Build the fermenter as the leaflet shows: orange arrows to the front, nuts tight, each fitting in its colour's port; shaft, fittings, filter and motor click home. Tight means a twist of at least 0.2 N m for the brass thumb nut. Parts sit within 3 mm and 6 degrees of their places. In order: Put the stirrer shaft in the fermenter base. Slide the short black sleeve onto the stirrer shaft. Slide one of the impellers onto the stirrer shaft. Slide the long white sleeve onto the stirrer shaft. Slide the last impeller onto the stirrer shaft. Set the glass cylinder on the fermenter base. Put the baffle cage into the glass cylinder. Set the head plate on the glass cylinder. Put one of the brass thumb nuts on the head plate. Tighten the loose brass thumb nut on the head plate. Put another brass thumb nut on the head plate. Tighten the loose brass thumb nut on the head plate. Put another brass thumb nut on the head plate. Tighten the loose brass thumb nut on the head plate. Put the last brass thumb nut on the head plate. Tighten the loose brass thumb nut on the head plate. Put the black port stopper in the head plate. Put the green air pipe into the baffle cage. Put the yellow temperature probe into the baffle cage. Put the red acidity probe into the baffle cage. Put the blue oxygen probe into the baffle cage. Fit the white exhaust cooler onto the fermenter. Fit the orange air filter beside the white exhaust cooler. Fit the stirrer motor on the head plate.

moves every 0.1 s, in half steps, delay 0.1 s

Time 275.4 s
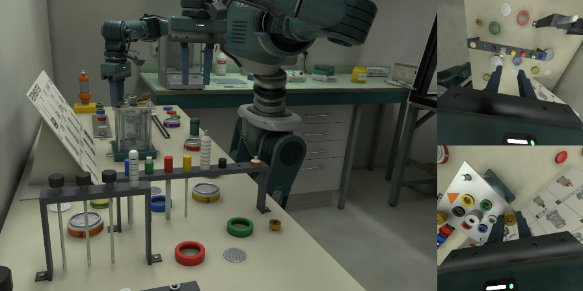C519 R425566533499600499475499403026e437512608 L491533442500600500404500471034e563498436

R501500503501608498500
R501500503501612498500
R501500503501612498500
R501500503501612498500
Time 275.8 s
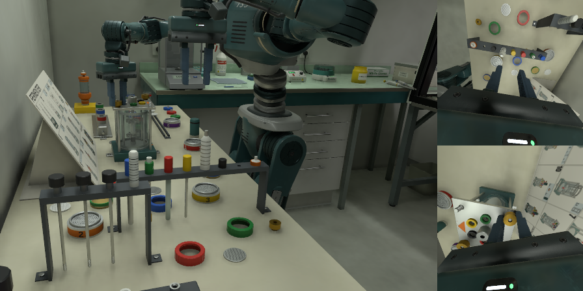C519 R425566533499600499415499447026e437514608 L491533442500600500404500471034e563498436

R501500503501612498500
R501500503501614498500
R501500503501614498500
R501500503501612498500
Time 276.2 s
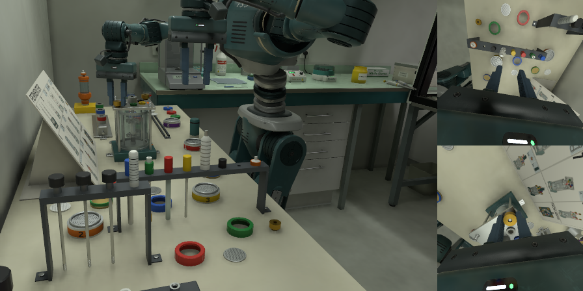C519 R425566533499600499403499525026e437516608 L491533442500600500404500471034e563498436

R501500503501612498500
R501500503499614497500e505522499
R501500503499614497500
R499500502499612497500
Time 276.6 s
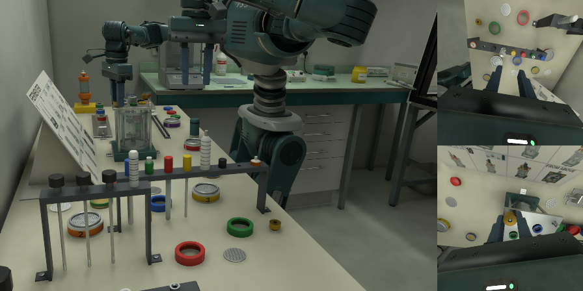C519 R425566533499600500451500587026e438520607 L491533442500600500404500471034e563497436

R499500502501612498500
R499500502500614500500
R501500503500614500500
R501500503500612500500
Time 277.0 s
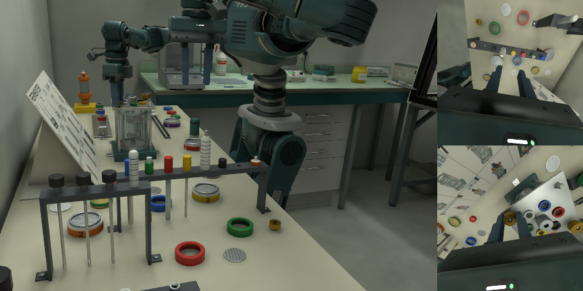C519 R425566533499600500529500596026e439522607 L491533442500600500404500471034e563497436

R501500503500612500500
R499500502500608500500
R501500503501572498500
R502500501501530498500
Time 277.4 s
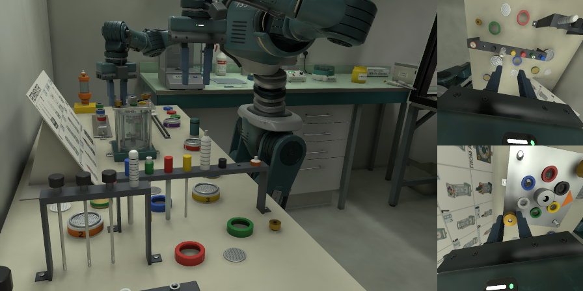C519 R425566534499600500587501550027e440525606 L491533442500600500404500471034e563497436

hold
hold
R502500501500522500500
R502500501500540500500
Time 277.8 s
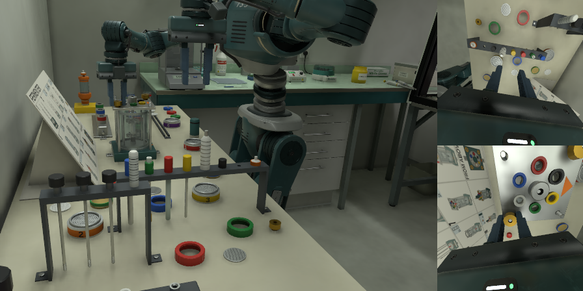C519 R425566534499600500590500544026e440525606 L491533442500600500404500471034e563497436

R502500501500532500500
R500500500500516500500
hold
hold
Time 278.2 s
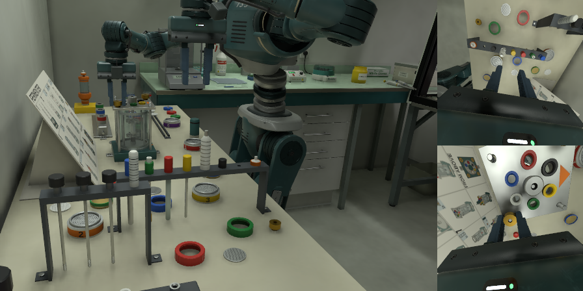C519 R425566534499600500596501528026e441526606 L491533442500600500404500471034e563497436

R502500501500504500510
R502500501500504500509
hold
hold
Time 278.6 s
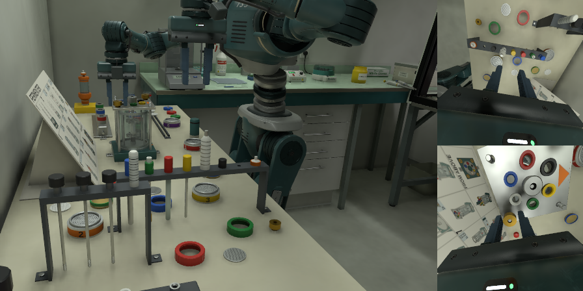C519 R425566534499600500596501527035e441526606 L491533442500600500404500471034e563497436

hold
hold
R500492500500498500500
R498474499500496500500
R498460499
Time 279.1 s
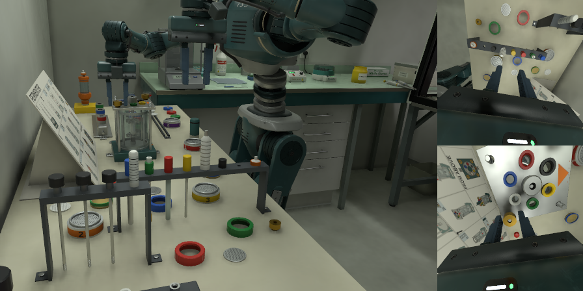C519 R425565534499600500596501527035e440525606 L491533442500600500404500471034e563497436

R501456498501498498500
R500462500
R500470500
R500482500
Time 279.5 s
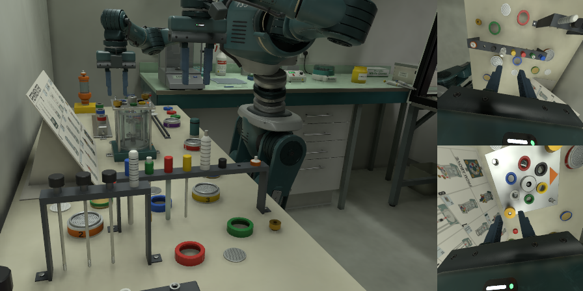C519 R425557534500600500596500528035e439521604 L491533442500600500404500471034e563497436

Re496488502
hold
hold
hold
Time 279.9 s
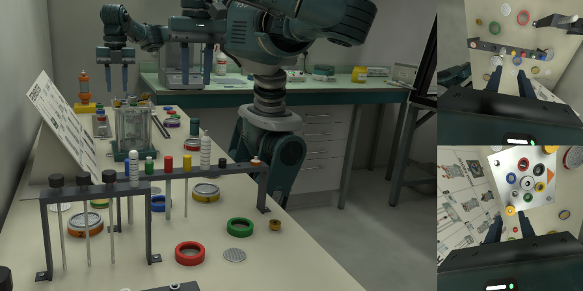C519 R425555534500600500596500528035e439519605 L491533442500600500404500471034e563498436

B499499503
B496497512
B492494526
B488490541
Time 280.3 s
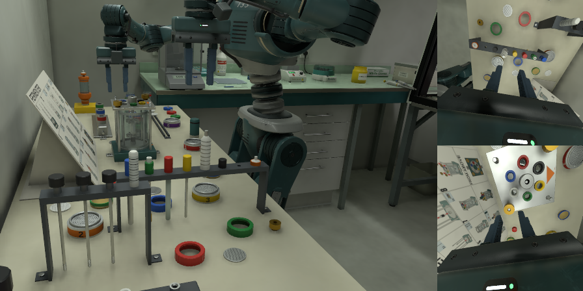C519 R427555531500600500595500532035e439519603 L497533442500600500405500468034e569498438

B484487553
B482484562
B480482569
B478481574
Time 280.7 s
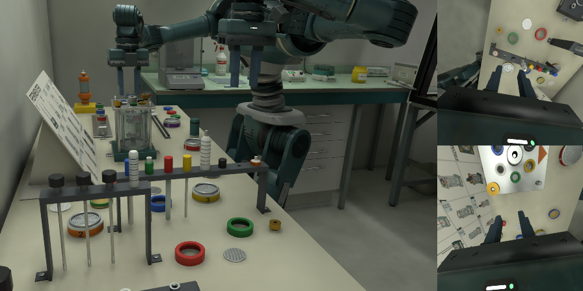C519 R441555520500600500588500548035e439519592 L525533445500600501413500451034e596498454

B477481577
B478481576
B479481573
B481483566
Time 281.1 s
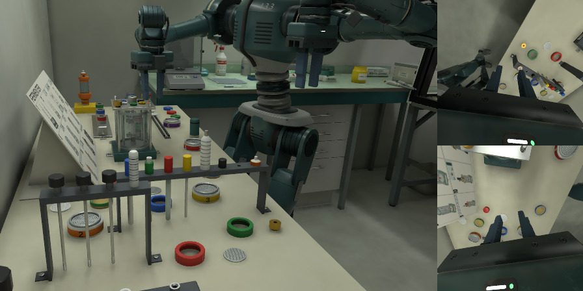C519 R461555510500600500575500566035e443519580 L559533455500600500426500433034e627498480

B483485558
B486488547
B490492535
B494495520
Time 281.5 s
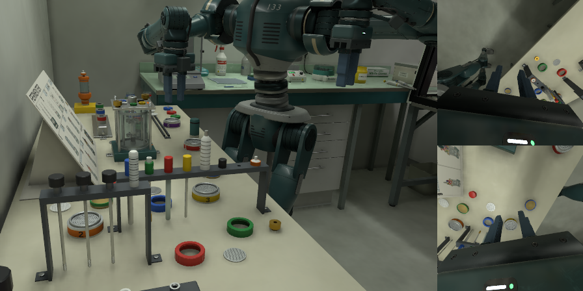C519 R474555506500600500564500576035e447519573 L580533466500600500436500423034e643498500

B498498508
L499500498
hold
hold
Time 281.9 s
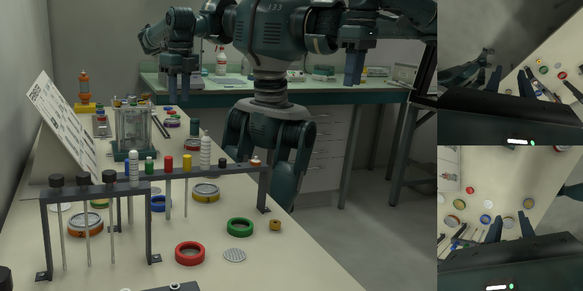C519 R475555505500600500563500577035e447519572 L581533467500600500437500422034e644498502

hold
hold
hold
R474500515499508498516
R445498533496516497500
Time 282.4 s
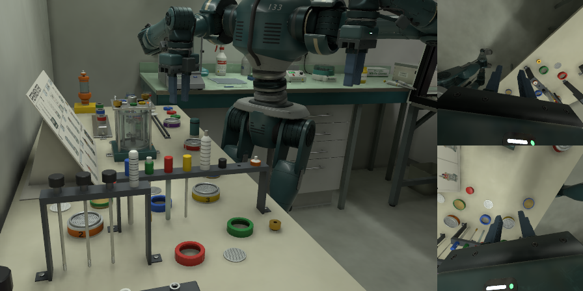C519 R475555505500600500564500577035e446520573 L581533467500600500437500422034e644498502

R421498549496522495500
R411496554495526494500
R405496557495528494500
R405498557496528495500
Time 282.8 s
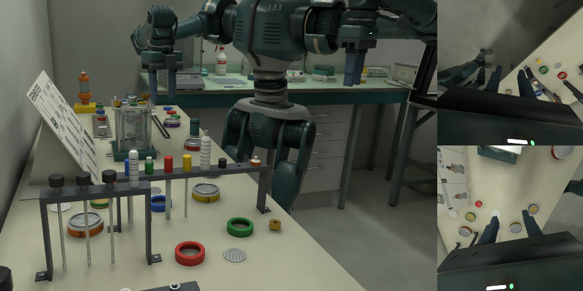C519 R458554516503600496576500565051e434522589 L581533467500600500437500422034e644498502

R403498558494526496500
R403496558494528496500
R403496558494528496500
R405498557494528496500
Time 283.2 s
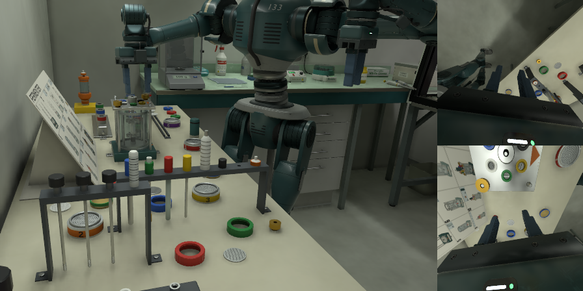C519 R438554528505599491588500548051e427522606 L581533467500600500437500422034e644498502

R403498558494526496500
R403496558494528496500
R403496556493528499500
R403496556493528499500
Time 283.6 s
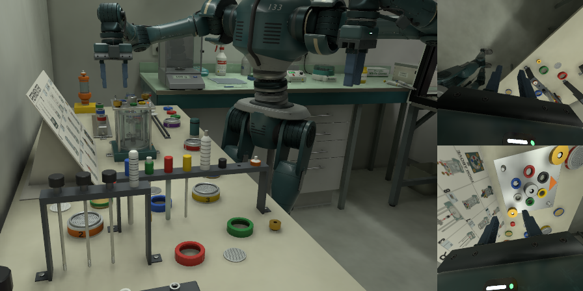C519 R417553540505599484596500529051e424520622 L581533467500600500437500422034e644498502

R403496558493528499500
R402496558493528499500
R401498557494526501500
R403498556494526501500
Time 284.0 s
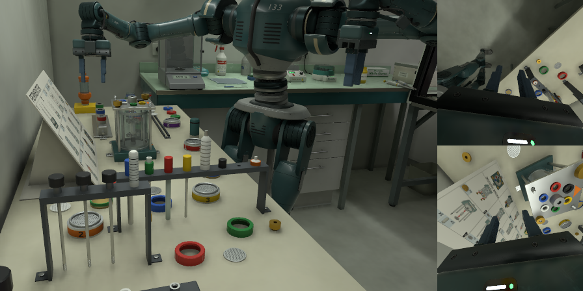C519 R397552553503598478600500510051e423518632 L582533467500600500437500422034e644498502

R403496556492528502500
R403496558492528502500
R413506551494524501500
R427520542494520501500
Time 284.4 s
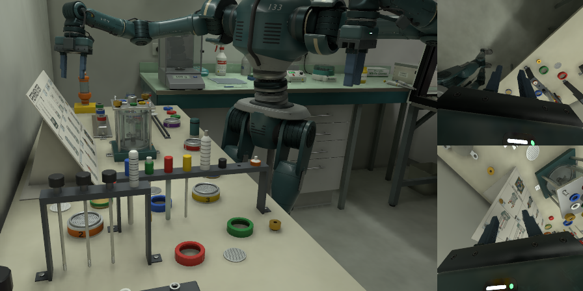C519 R376552565498596473599500490051e423516637 L582533467500600500437500422034e644498502

R451550528496514502500
R475580517499508503500
R492602506
R498610501
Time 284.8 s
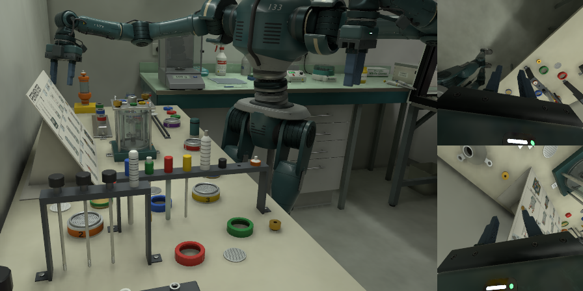C519 R367564570494596471598500481051e424520637 L582533467500600500437500422034e644498502

R500612500
R501610502
R503602501
R500588500
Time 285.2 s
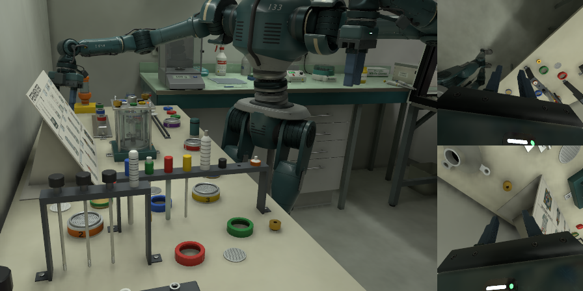C519 R367588570494596471598500481051e427528634 L581533467500600500437500422034e644498502

R500564500
R500544500
R500522500
hold
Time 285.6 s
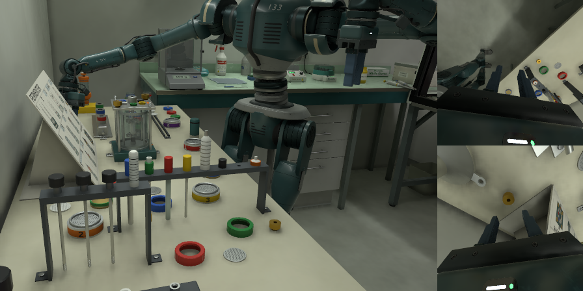C519 R367600570494596471598500481051e428532631 L581533467500600500437500422034e644498502

hold
hold
hold
R505508511
R510518522500502500500
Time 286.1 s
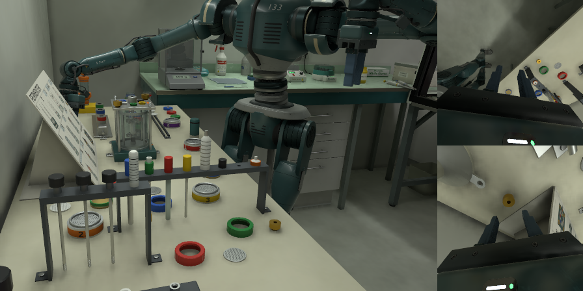C519 R367601570494596471598500481051e428532632 L581533467500600500437500422034e644498502

R510530520
R504536509
R503534501
R501528502
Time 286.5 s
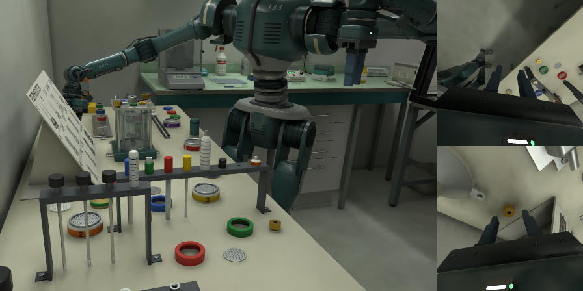C519 R369607573494596471598500481051e429535633 L581533467500600500437500422034e644498502

hold
R500506500
hold
hold
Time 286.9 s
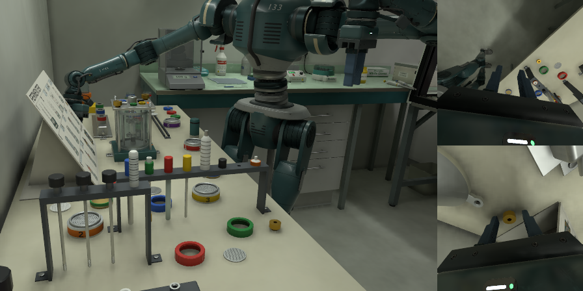C519 R369610573494596471598500481051e430535632 L581533467500600500437500422034e644498502

hold
R500498500500500500460
R500498500500500500460
R500500500500500500460
R500500500500500500460
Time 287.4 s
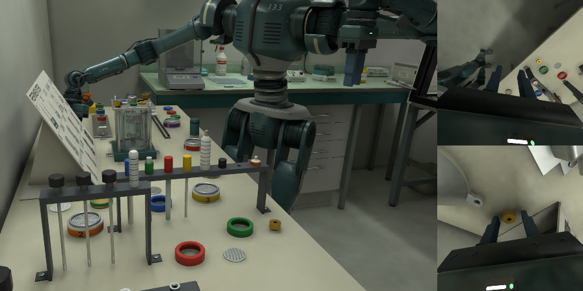C519 R369610573494596471598500481037e430535632 L581533467500600500437500422034e644498502

hold
hold
hold
hold
R500474500
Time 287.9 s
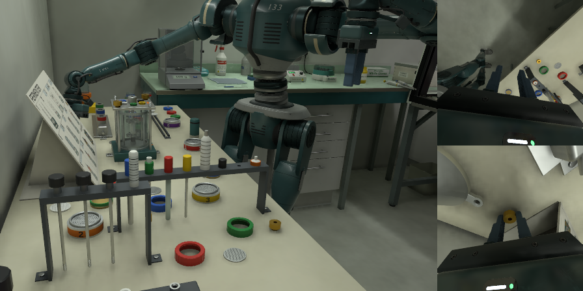C519 R369610573494596471598500481025e430535632 L581533467500600500437500422034e644498502

R500446500
R501418502
R505406502499500498500
R516402506
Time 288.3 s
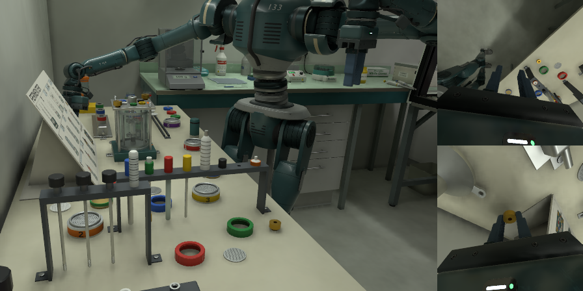C519 R369597574494596471598501480025e428529639 L581533467500600500437500422034e644498502

R526408508
R532424511
R532438511
R527456509
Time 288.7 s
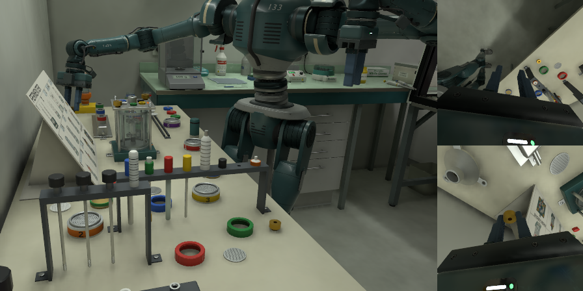C519 R375579575494596471598500480025e427521649 L582533467500600500437500422034e644498502

R519468507
R510484502
hold
R500500500
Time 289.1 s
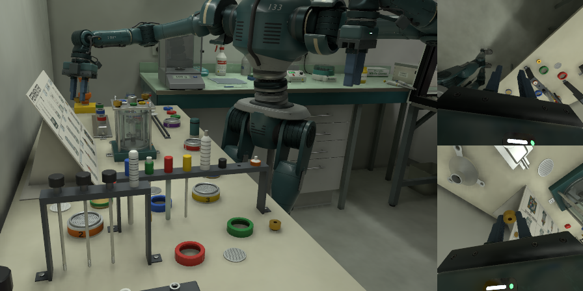C519 R378574577494596471598500481025e428519651 L581533467500600500437500422034e644498502

hold
B500500499
B501498490
B503494473
B505490455
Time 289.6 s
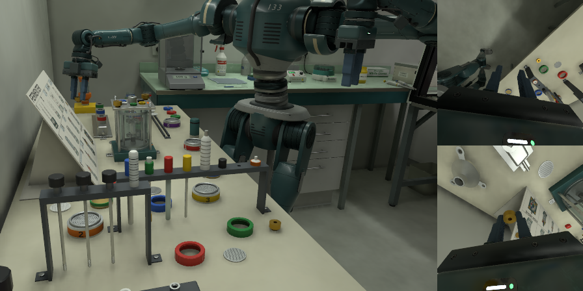C519 R377573583493596471597500477025e428519656 L576533466500600501435500424034e640498499

B506487443
B507486437
B507486437
B506487443
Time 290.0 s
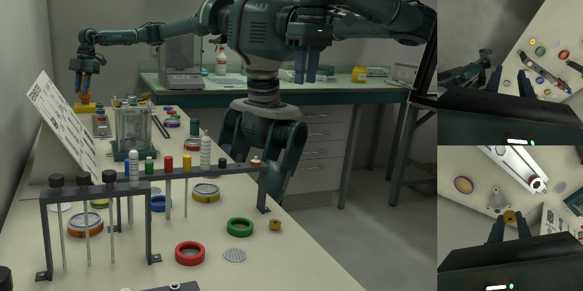C519 R369574616488595473592500460025e434519678 L545533466500600501422500437034e614498486

R502500499 B504490457
B502494475
B502498488
B504498484
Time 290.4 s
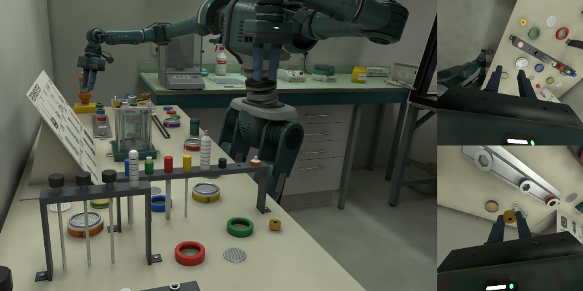C519 R368574633486595474588500452025e438519689 L530533468500600500417500445034e600498482

B507494468
B511490451
B514488440
B515487435
